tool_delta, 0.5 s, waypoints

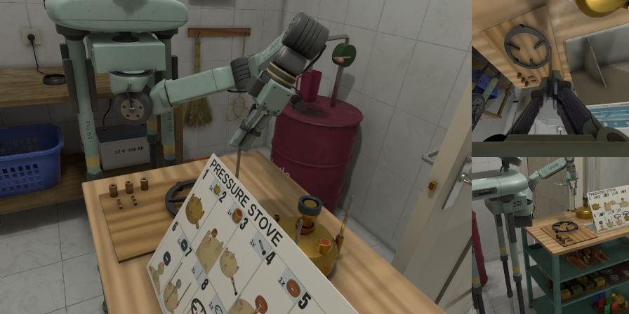R 34 318 646, -43 90 -9, 20 0 -98, 6. Base. Camera 563, 4 49 87, 100 -7 0

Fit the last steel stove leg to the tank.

R591544487497502494494 B500500500
